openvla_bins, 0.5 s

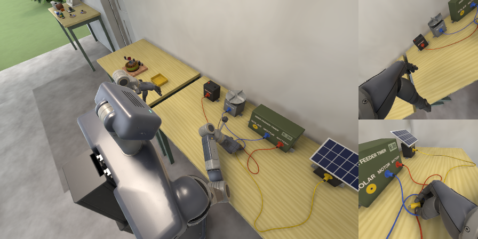R 342 144 1005, 58 16 80, 60 57 -56, 2, tips 6 33 124, 17 55 126, 6 45 62, -10 43 56, -22 42 51. L -161 -122 1027, 12 63 77, -78 54 -32, 96, tips 15 12 123, 21 -106 124, 4 -106 125, -13 -107 122, -28 -104 102. Base. Camera 925, -12 -63 -77

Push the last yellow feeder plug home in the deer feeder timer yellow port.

128 128 126 129 129 128 0 132 135 126 129 121 126 128 128 128 128 128 128 128 128 128 128 128 128 128 128 128 255 128 128 128 128 128 128 128 128 128 128 128 128 128 128 128 128 128 128
